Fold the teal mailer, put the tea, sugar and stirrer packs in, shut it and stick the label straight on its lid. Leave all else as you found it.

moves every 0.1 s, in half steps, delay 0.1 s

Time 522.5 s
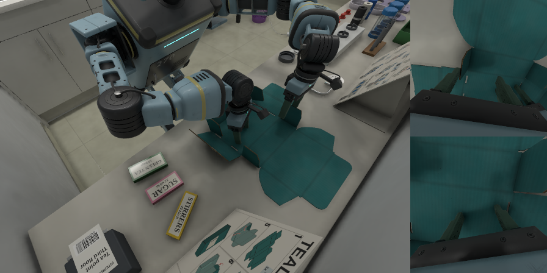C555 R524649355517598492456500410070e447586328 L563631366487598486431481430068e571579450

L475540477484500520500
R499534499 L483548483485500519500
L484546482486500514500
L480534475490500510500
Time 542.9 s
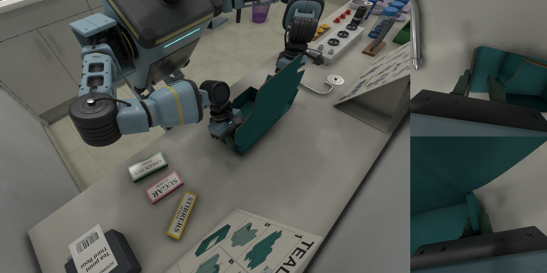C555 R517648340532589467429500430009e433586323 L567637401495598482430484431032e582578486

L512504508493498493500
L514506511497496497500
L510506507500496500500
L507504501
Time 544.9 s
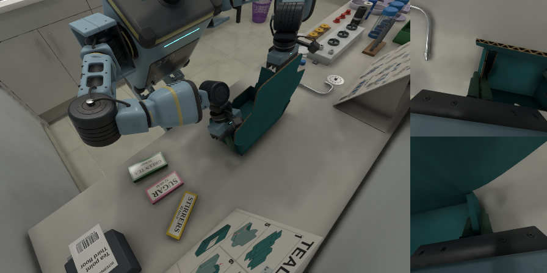C555 R517648340533589467429500429009e432586323 L557620391512599494430504428002e575565467

L493496487
hold
hold
L501502496500500500514
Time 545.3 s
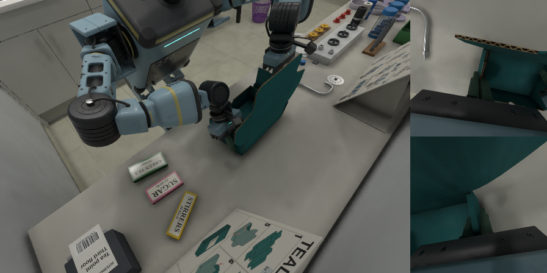C555 R517648340533589468429501429009e432586323 L556620390512599494430505428002e574564466

hold
hold
hold
L512492508497502503500
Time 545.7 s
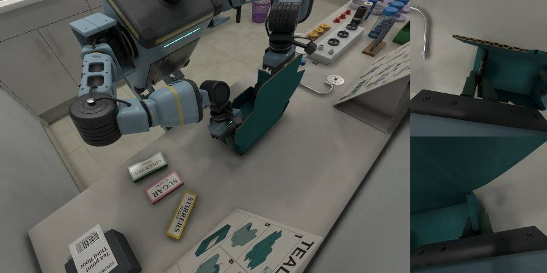C555 R517648340532589467429500429009e433586323 L556620390513599494431505428017e574564465

L532476525492502509500
L550468540489502512500
L561476549488502513500e521510589
L565492551486502514506e518518594
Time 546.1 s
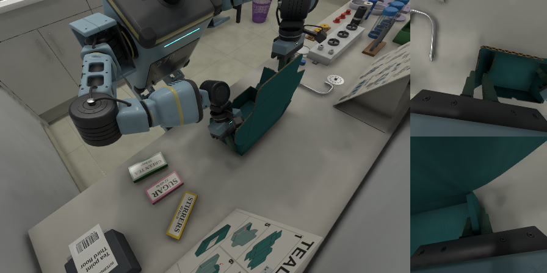C555 R517648340532589467429500429009e433586323 L564614398505599486429494430016e578566480

L569508552486502514500
L565524551486502514500
L559540548488502513500
L546558536485502513500
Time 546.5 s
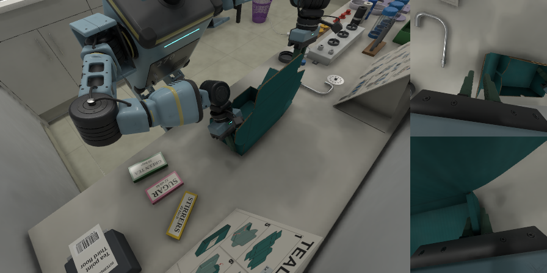C555 R517648340532589467429500429009e433586323 L578618410495597476429479432022e581574499

L527574518481502515500
L510580504481502515500
L497574492483502512500e499536524
L484554476486502509513e501522501
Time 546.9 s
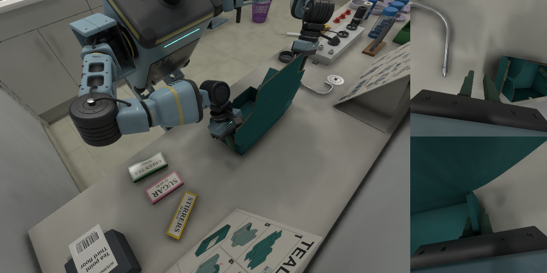C555 R517648340532589467429500429009e433586323 L581634412485592463431464437022e581584508

L472524457492502506500e505506474
L466492446497502500516
L466460443498500493500
L466450443498498487508
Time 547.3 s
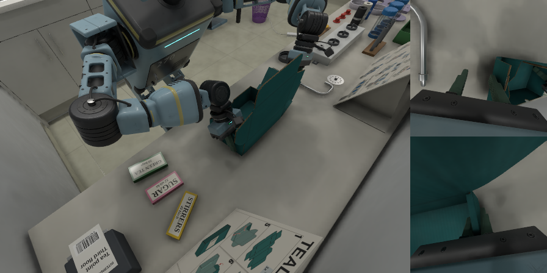C555 R517648340532589467429500429009e433586323 L574633402484590460431461440048e582583500

L462454439498496482500
L457468437498496476500
L455482440501494473500e493460429
L456496450504494473500e488460428
